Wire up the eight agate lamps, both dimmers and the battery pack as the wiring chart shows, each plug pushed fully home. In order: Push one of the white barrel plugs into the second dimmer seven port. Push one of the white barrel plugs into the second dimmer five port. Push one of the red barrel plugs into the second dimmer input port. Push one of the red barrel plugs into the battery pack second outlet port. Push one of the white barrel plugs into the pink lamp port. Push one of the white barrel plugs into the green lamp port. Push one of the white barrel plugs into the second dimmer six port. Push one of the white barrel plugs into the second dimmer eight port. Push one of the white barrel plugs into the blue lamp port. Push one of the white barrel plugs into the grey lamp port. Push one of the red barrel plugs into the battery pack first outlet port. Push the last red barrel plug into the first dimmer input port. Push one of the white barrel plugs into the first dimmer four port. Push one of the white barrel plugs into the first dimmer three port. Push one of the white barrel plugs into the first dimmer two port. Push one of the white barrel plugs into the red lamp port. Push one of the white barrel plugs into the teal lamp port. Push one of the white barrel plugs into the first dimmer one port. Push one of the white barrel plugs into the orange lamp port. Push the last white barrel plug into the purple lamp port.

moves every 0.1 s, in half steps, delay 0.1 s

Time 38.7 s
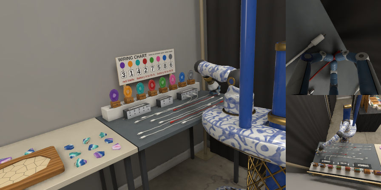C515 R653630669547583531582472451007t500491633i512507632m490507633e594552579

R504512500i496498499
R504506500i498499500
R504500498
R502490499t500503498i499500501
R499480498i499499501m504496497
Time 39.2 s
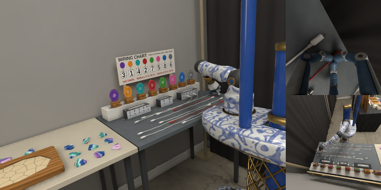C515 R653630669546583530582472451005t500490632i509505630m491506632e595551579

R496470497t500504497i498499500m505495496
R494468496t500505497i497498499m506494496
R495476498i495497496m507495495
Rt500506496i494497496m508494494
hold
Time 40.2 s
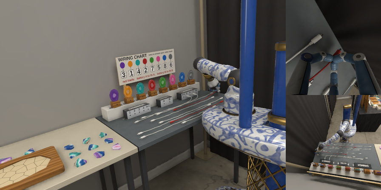C515 R652622668547583531583471452001t500491632i506504629m492507633e592545577

R458430478504468500500t500510493m513491489
R439430465506456499500i491494493
R417440453506448499500t500511492i490494492m514490487
R406452448506444499500t500512492m515489487
R401464446504442500500t500512491i489493491m516489486
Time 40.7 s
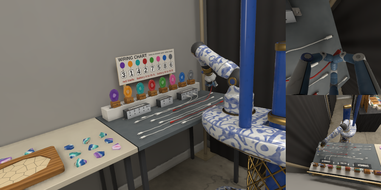C515 R638606661533580550594473481001t500491633i505503630m492507633e588518564

R401480446504442500500t500513490i488493490m516489485
R399496447504442500500i487492489m517488484
R400514449507440501500
R400526450507440501500t500514489i486492488m518487483
R403536456507440501500t500515489m519487482
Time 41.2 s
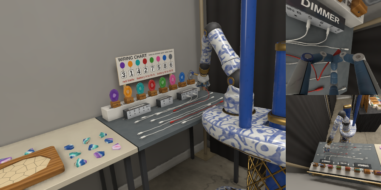C515 R611602647504576564591470529001t500492633i505504630m492507633e608495551

R403550460505440502500t500515488i485491487m519487481
R418560482506446504500t500516487i484490486m520486480
R436566505504454505500
R457564525504464505500t500517486i483490484m521486478
R476556534504474503500i483489483m522485477
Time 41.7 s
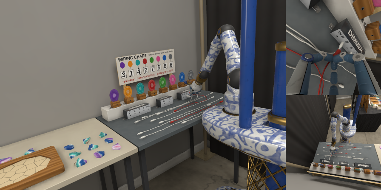C515 R588615640473572564567466566000t500492633i505504630m493506634e628503560

R491540531502484504500t500518485i482489482m522485476
R497526521499490503500
R501516511t500519484i481489481m523484475
Rt500518485i482489483m522485477
R501502502501500502500t500515489i486491488m518487482
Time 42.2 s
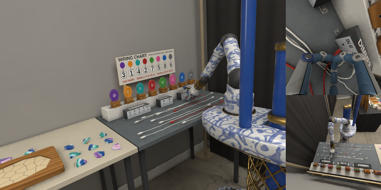C515 R584624646464571560557466575000t500492633i505504630m493507634e636515568

hold
Rt500515488
Rm519487482
hold
R498500505496502495500
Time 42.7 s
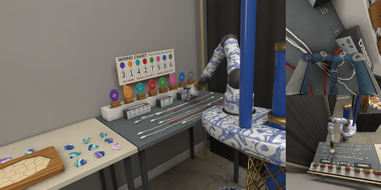C515 R584624646463571560557466575000t500492634i505504631m493507634e636516568

R493498512492502493500
R487496515t500516487i484490486m520486480
R489498514t500515488i485491487m519486481
R493500512m519487481
R492500511
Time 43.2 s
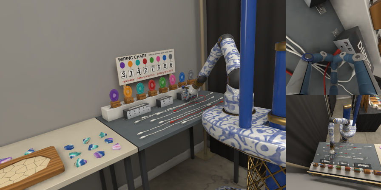C515 R582624649466574558557467575000t500492634i505504631m493507634e631515568

R492500511
R491500513t500516487i484490486m520486480
R491500513500502500500t500518485i483489483m522485477
R489498514t500519484i481488481m524484474
R489498514500500500500t500520482i480488479m525483472
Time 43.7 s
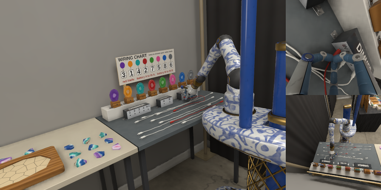C515 R581624651466574558557467575000t500492634i505504631m493507634e629516569

R490500516
hold
hold
R496500506t500520483i481488480m524484473
R499500503t500511489i489493488m516488482
